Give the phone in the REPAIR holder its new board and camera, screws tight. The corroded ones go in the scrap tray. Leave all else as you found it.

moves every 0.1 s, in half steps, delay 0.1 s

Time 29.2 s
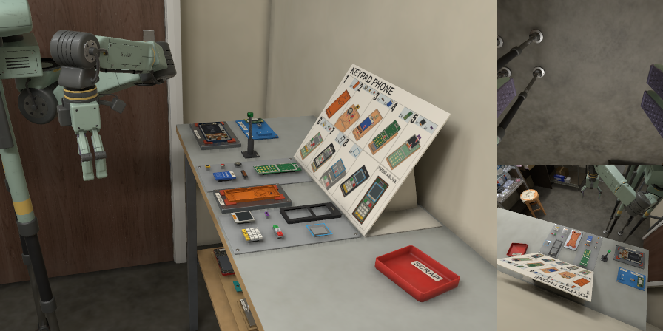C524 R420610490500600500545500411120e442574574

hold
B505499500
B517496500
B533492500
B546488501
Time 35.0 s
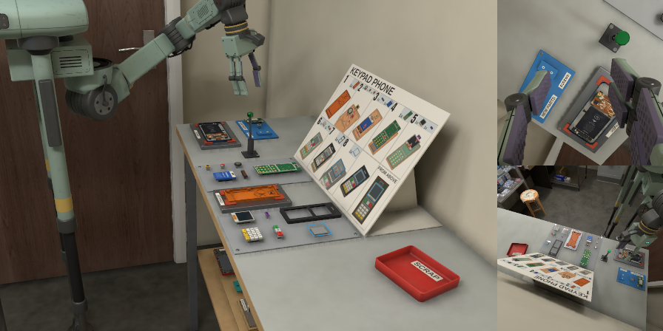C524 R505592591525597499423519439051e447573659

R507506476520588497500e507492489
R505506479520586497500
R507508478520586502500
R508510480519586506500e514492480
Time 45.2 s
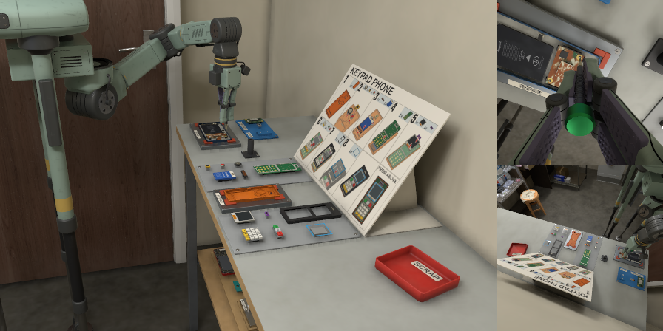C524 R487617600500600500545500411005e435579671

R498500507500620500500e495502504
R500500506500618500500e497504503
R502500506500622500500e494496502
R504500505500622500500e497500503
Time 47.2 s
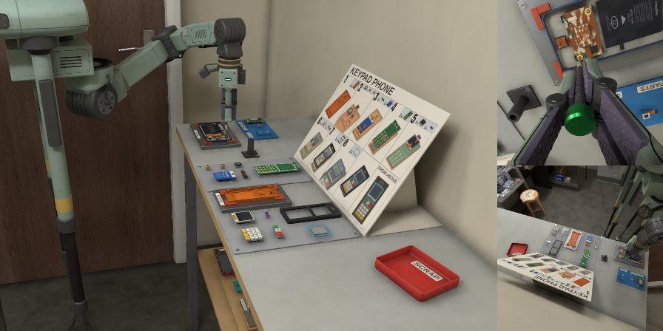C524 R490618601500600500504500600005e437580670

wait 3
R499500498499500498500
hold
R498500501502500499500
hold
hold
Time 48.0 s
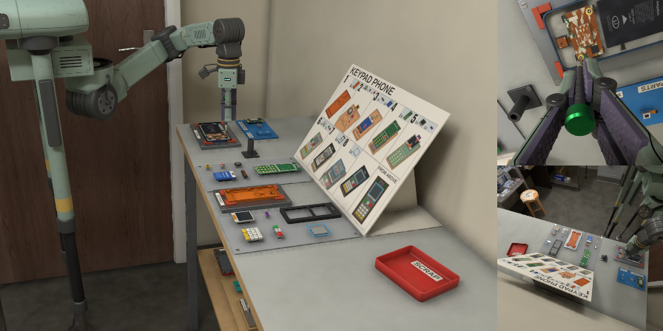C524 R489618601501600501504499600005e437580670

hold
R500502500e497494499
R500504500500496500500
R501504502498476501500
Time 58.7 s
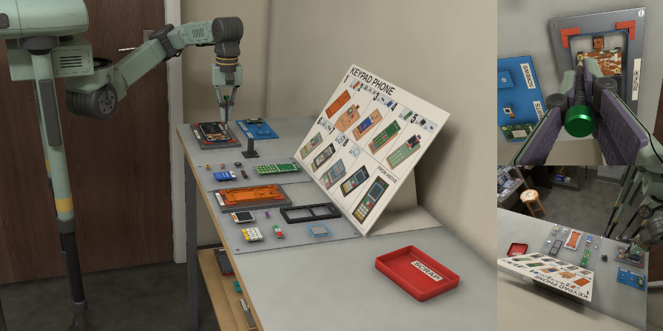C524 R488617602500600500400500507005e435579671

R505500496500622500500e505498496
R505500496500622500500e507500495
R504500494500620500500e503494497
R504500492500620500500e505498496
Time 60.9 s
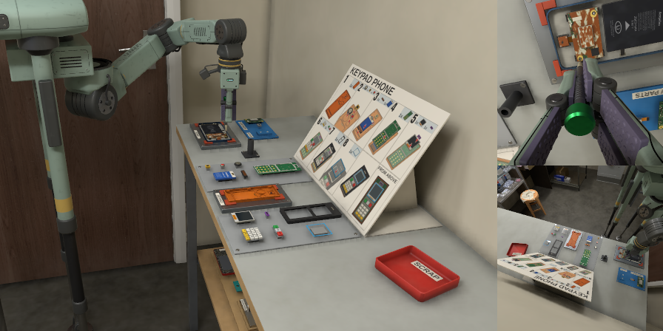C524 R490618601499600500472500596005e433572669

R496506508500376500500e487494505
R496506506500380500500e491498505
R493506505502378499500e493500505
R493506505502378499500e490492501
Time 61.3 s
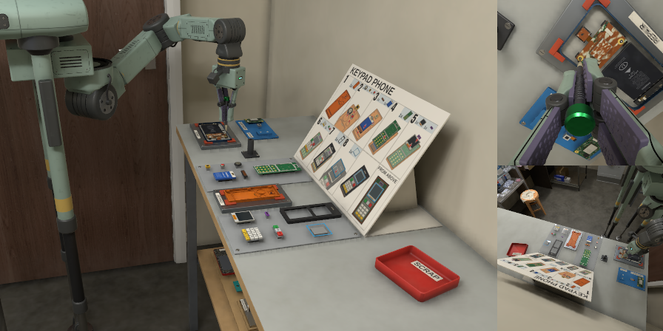C524 R489618602500600500407500537005e431571670

R494506502501378502500e494498502
R494506500501376502500e499504503
R493506498501378502500e496496499
R493506498500380500500e496496499
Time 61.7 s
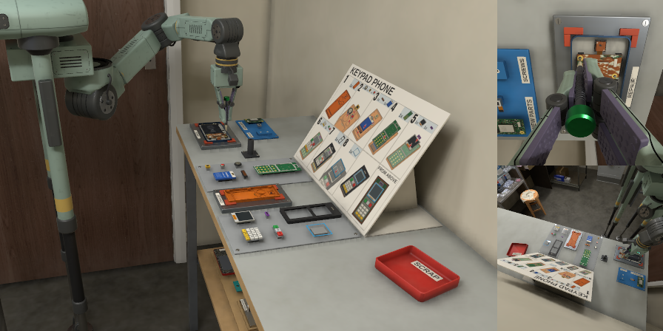C524 R487618602500600500412500452005e429570670

R494506496500376500500e500500500
R496506495501376502500e501496497
R498506494501378502500e506500498
R498506494501376502500e508506499
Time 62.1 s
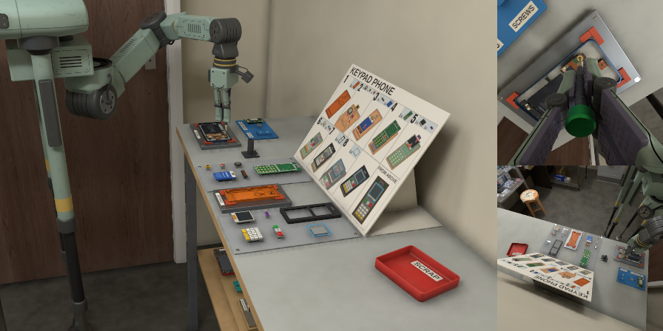C524 R487618601500600500482500402005e429569670

R500506494501378502500e511512500
R500506494501380502500e508506497
R502506495501376502500e509506497
R504506494500378500500e510508499
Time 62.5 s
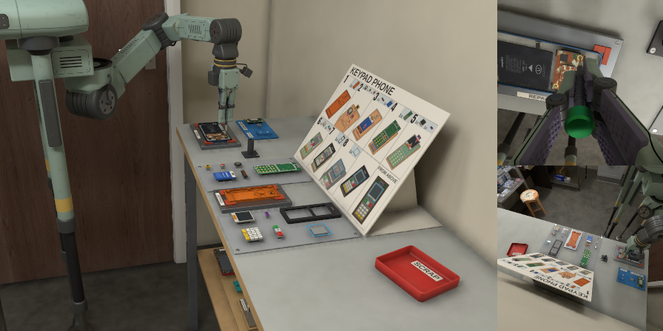C524 R487618600500600500565500424005e431570670

R505506496500376500500e508502497
R506506498501380502500e508504497
R506506498501402502500e503496497
R504506499501430502500
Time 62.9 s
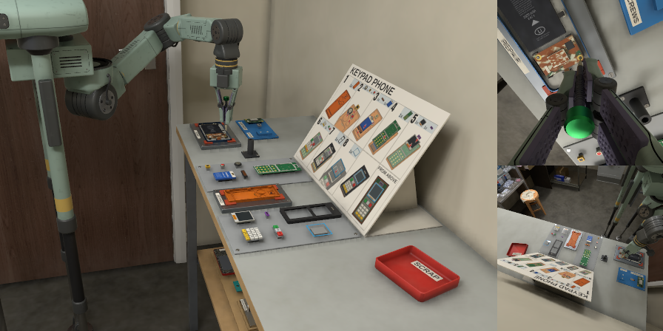C524 R488618599500600500600500496005e432570669

R502506499500460500500
hold
hold
R500504500
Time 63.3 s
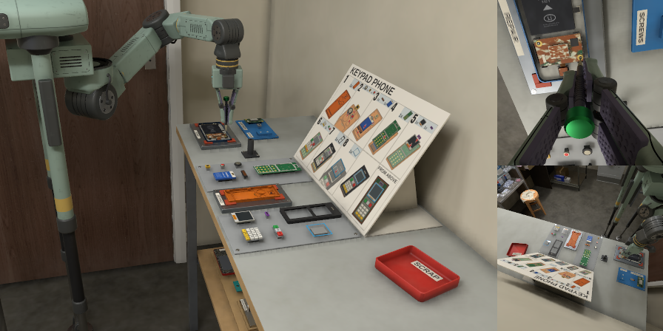C524 R488618599500600500599500513005e431568668

R500502500
hold
R500500500
hold
R500498500500498500500
R500496500
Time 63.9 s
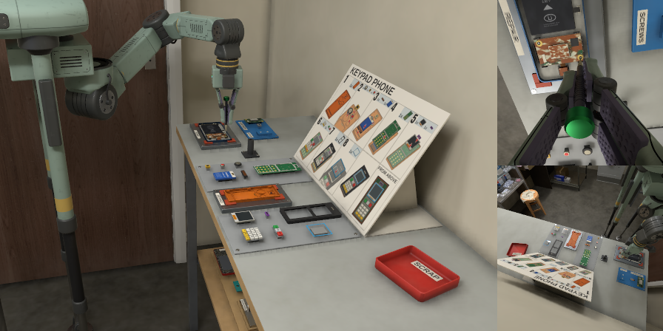C524 R488618599500600500599500513005e431568668

R500494500
R500494500
R500492500
R500484500
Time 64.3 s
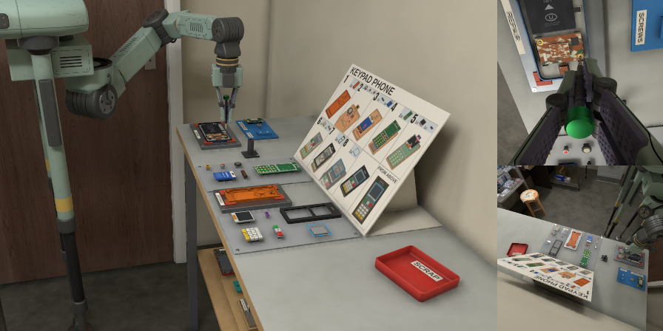C524 R488616599500600500599500514005e431567668

R500480500
R500486500
hold
hold
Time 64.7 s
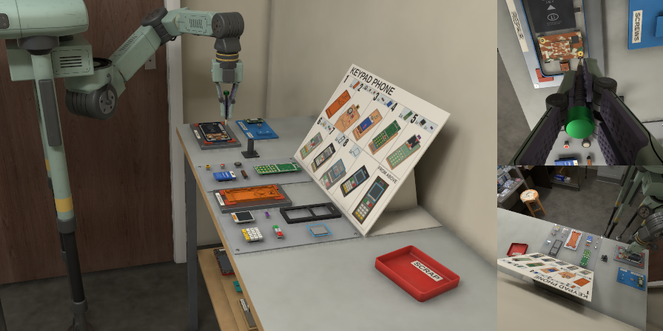C524 R488614599500600500599500514005e431566667

hold
R506500504500516500500
R516498509500536500500
R529498515500562500500e527540505
R537498521500588500500
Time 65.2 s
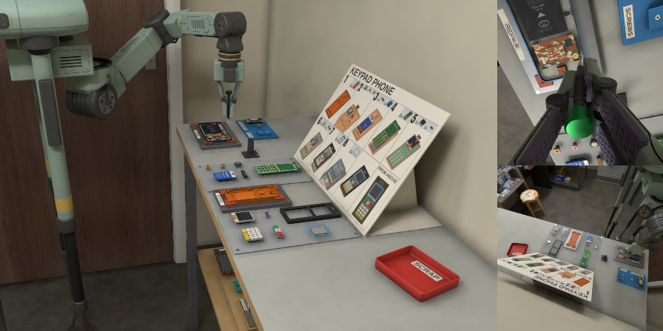C524 R491613601500600500599500488005e434570668

R543498525500604500500
R545496526500608500500e526528495
R548498528500610500500e521516493
R551500529500612500500e514502491
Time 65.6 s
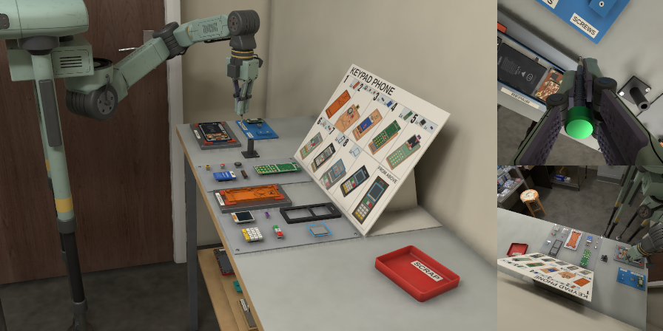C524 R501613607499600500562500422005e440578667

R553504530499612498500e514504491
R553506530499612498500e518512491
R553508530499610498500e516504490
R551508529499606498500e514504491
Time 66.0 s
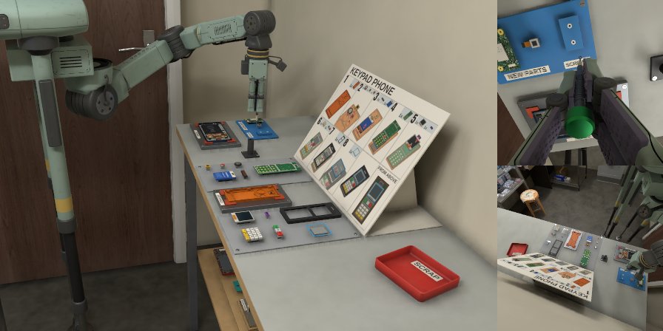C524 R512614613499600499486499401005e444579665

R540512524501586497500e507494491
R527516516501558497500e502494495
R515514507501532497500e498500501
R505512502e501504502
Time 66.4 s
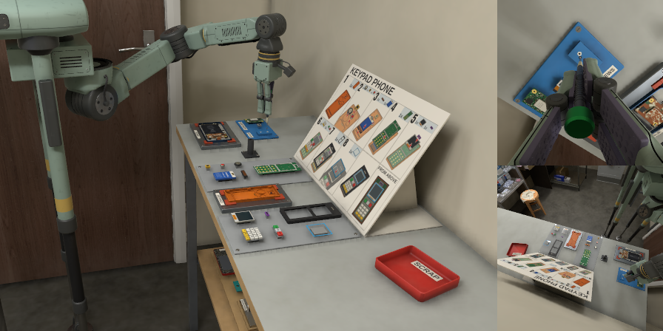C524 R518617617500600500443500418005e445578664

R500508500500502500500
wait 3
R500500500
R500502500
hold
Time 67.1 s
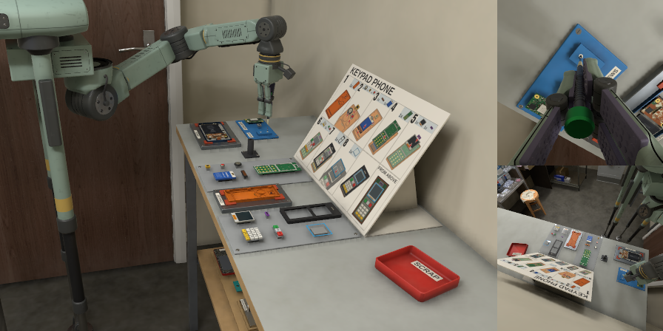C524 R518618617500600500442500418005e445579664

hold
hold
R499498498
hold
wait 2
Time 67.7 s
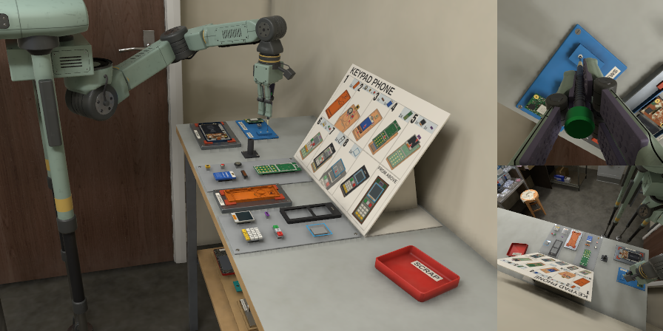C524 R518618617500600500442500418005e445579664

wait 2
R500502500
R500504500
R500504500
R500502500
hold
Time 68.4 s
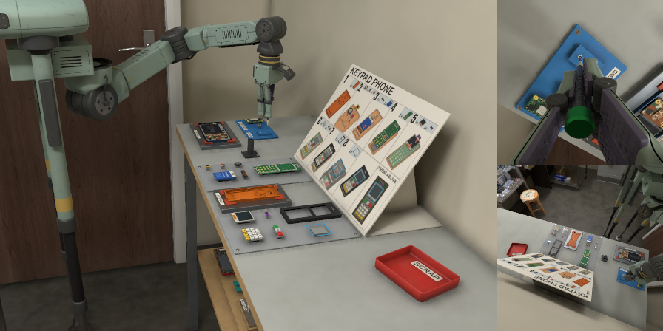C524 R518618617500600500442500418005e445579664

hold
R500502500
hold
R500502500
R498502501
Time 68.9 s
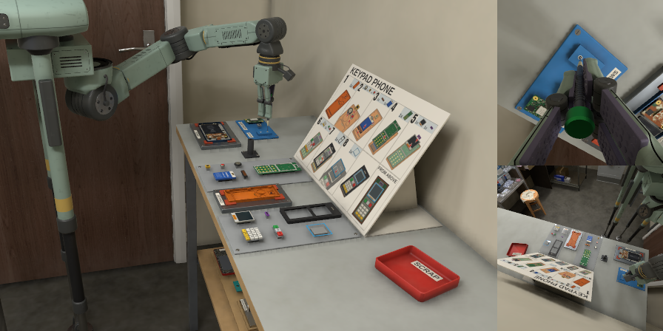C524 R518619617500600500442500418005e445579664

hold
R497500503
R497500503
R495500504
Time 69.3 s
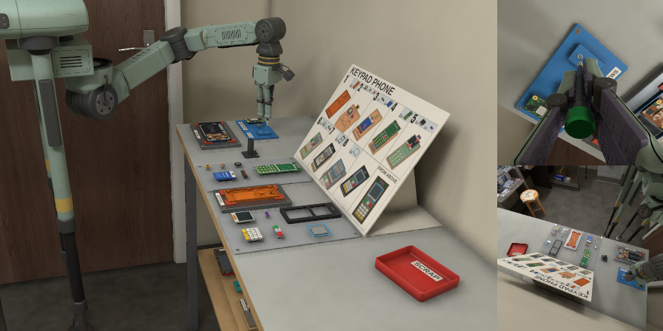C524 R518619617500600500442500418005e445579665

hold
R497498503
R496492501
R496486501
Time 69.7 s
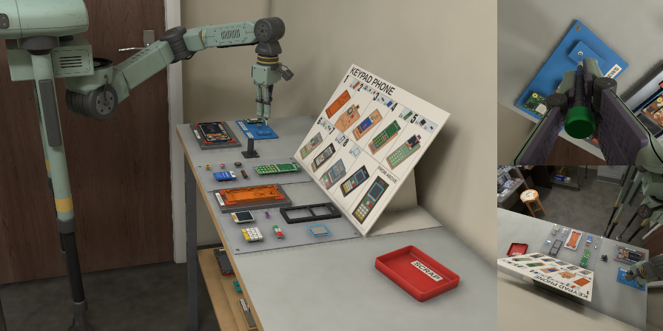C524 R517618618500600500442500418005e444579665

hold
hold
hold
hold
R498494501500506500500
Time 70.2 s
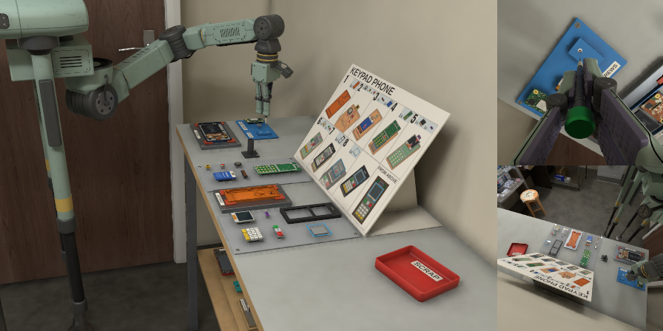C524 R517617618500600500442500418005e444579665

R495490498500514500500
R483486495500536500500
R472486493500560500500
R462488490498580501500e479490512
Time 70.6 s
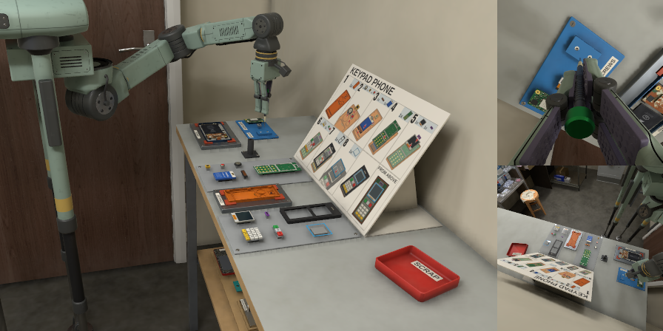C524 R514615617500600500428500431005e442579666

R459492487498594501500e477490512
R455492486500600500500e479500514
R455494486499602503500e479494512
R456494488499602503500e483500512
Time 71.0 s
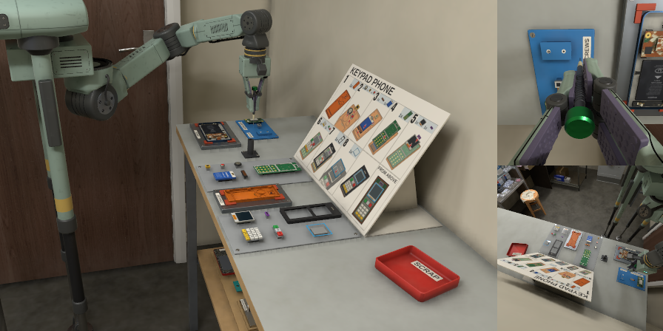C524 R505613614501600500400501493005e437577669

R455494486500602500500e479494512
R454498484500602500500e481500511
R453498483501600502500e482496509
R451502481499602503500e484502510
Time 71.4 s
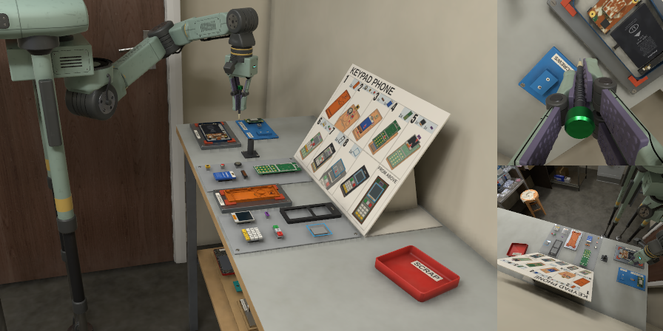C524 R496612611500600500422500563005e433577671

R450502479499602503500e482498510
R451504481498600501500e484504510
R452504479500600500500e481494507
R453506481500598500500e489504506
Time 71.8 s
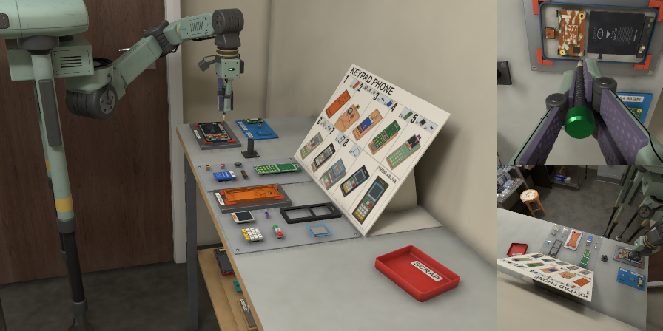C524 R485613607500600500486500599005e429577673

R455506482501592502500e501520508
R466510487499572503500e500516506
R478514491499546503500e491498503
R490514495500522500500e491494503
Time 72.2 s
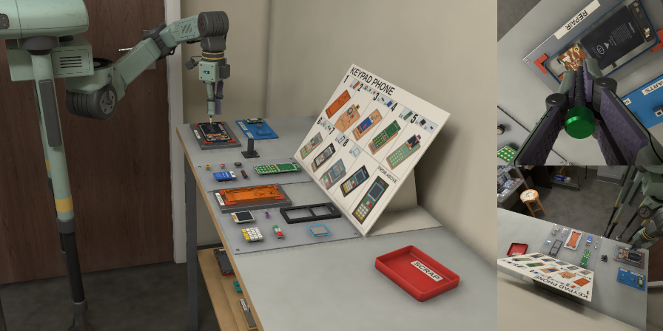C524 R477615603500600500544500590005e428578675

R495512498500508500500e496500501
R500506500
hold
hold
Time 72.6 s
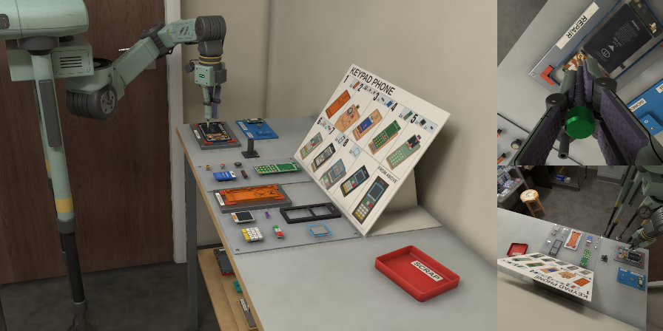C524 R476617603500600500550500587005e427579675

hold
R500502500
R500504500499500498500
R498506501497500499500
R499506503
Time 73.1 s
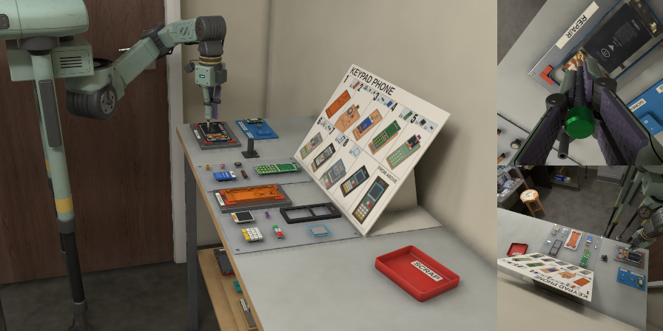C524 R476617603500600500550500587005e427579676

hold
hold
hold
R500502500
R500504500
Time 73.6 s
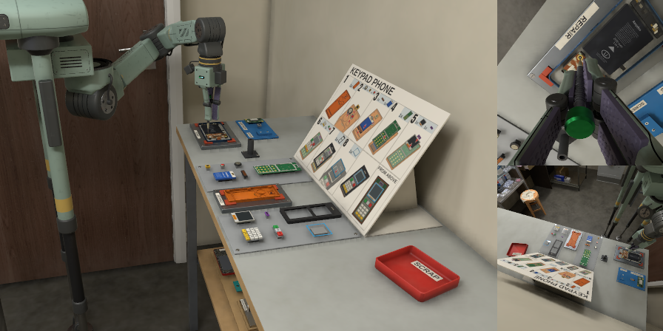C524 R476618603500600499550501587005e427580676

R500504500
R500504500
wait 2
R500504500501476502500
R501506502503446501500
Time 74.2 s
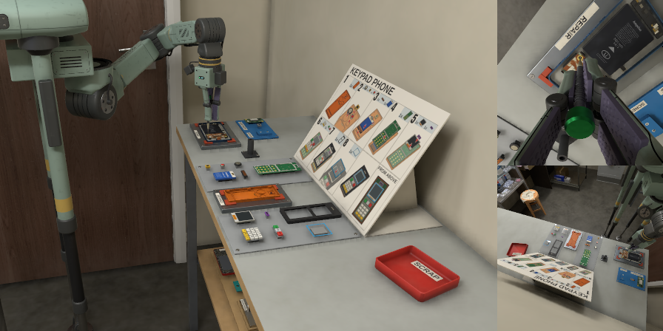C524 R476618603500600499548501588005e426579676

R501504504503416501500
R500504506500392500500
R498504507500380500500e473468497
R498504507500380500500e490494501
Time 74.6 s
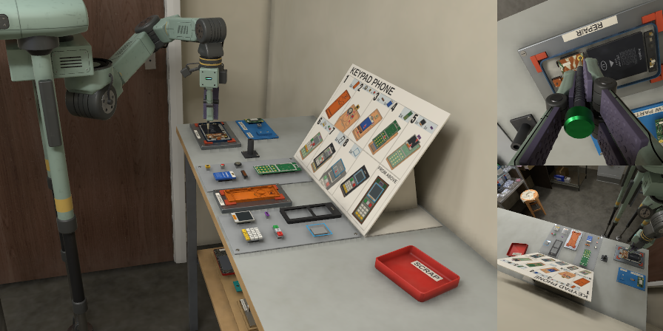C524 R476618604500600500484500599005e421571674

R498504505500378500500e493502505
R496504506500380500500e488494502
R493504505500378500500e491500503
R492504503500378500500e492502503
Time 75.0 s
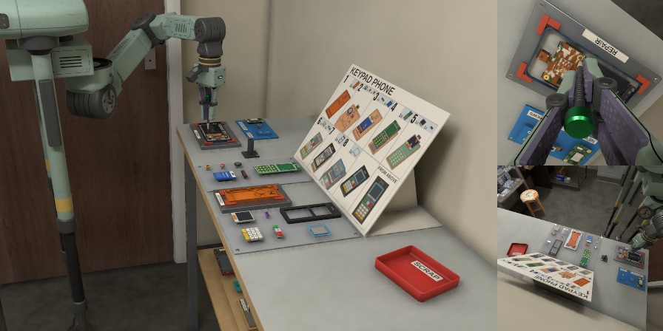C524 R475618605500600500414500550005e419570675

R494504502500378500500e489494500
R494504500500380500500e491492499
R493504498500378500500e496498501
R493504498500376500500e501504502
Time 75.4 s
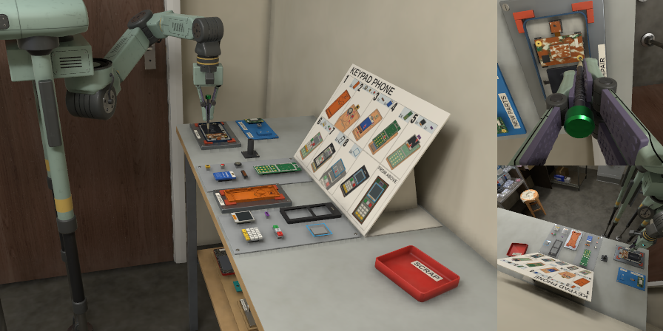C524 R474618605500600500406500465005e417569675

R494504496501378502500e497496499
R496504495501380502500e499494496
R496504495501376502500e504500499
R498504494500378500500e509508501
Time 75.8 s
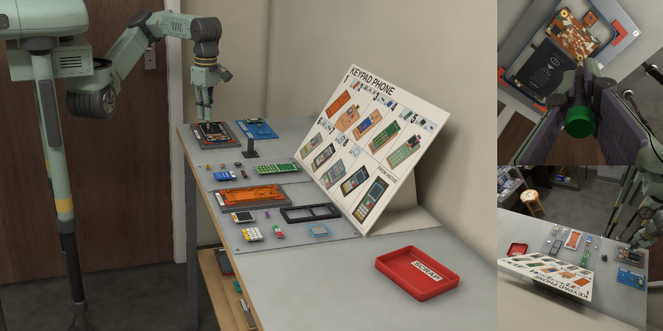C524 R473618604500600500469500405005e417569675

R500504494500380500500e513510500
R502504493501380502500e507496495
R502504493501376502500e512504498
R502506495500378500500e515512499
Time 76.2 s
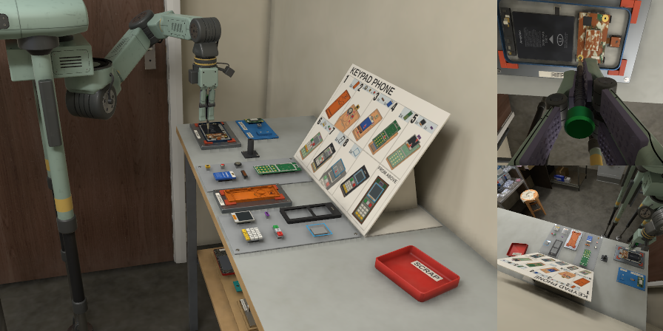C524 R473618603500600500554500416005e419569674

R505506496500378500500e510506499
R506506498501380502500e510504499
R506506498501400502500e505496496
R504504499501432502500
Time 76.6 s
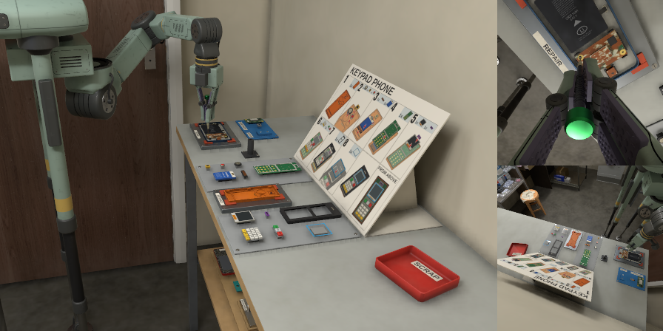C524 R474618602500600500599500486005e421570674

R500500500500486500500
R496494501500536500500
R494494502500580500500
R494496502500608500500
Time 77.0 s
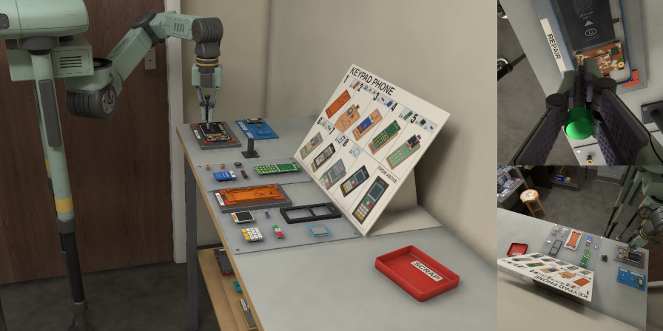C524 R474617602500600500599500485005e422572675

R495500504500618500500e527552510
R494502506501620502500e514528504
R496500506500622500500e497506503
R496500508500622500500e490494501
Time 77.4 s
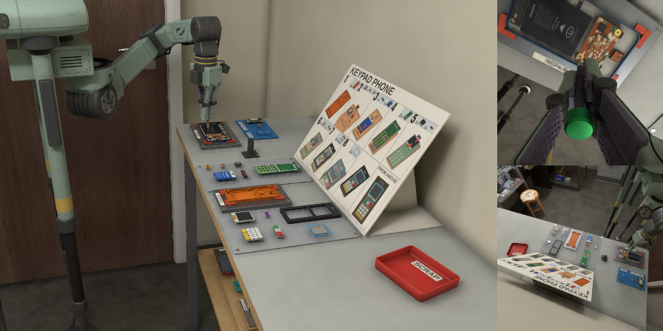C524 R473617603500600500552500414005e425579676

R499500509500618500500e495504504
R501500508500622500500e499508503
R505500507500622500500e497502503
R505500507500618500500e494494500
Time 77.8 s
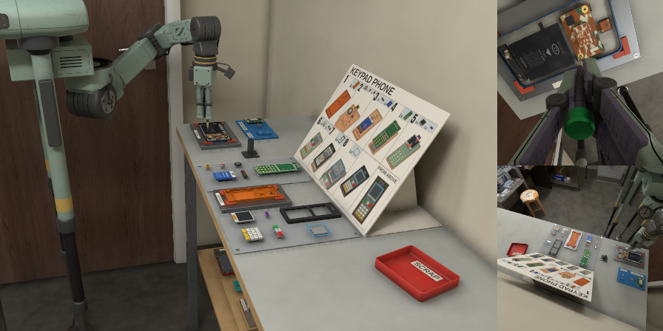C524 R473617604500600500467500406005e424580677

R506500504500620500500e499502503
R506500504500618500500e501504502
R507500502500620500500e499494498
R506500500500620500500e499492498
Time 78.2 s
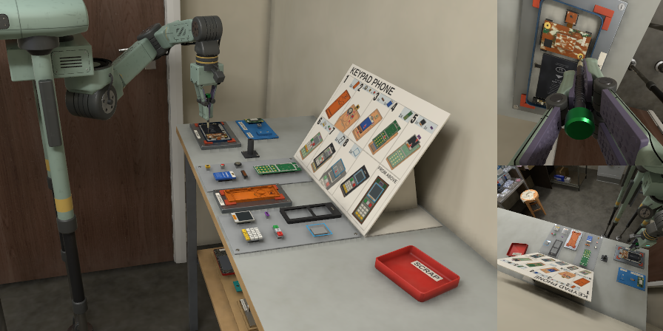C524 R474617606500600500406500466005e424579677

R508500497500620500500e501492497
R508500497498620501500e506500498
R507500495498620501500e505498496
R507500495500622500500e505496496
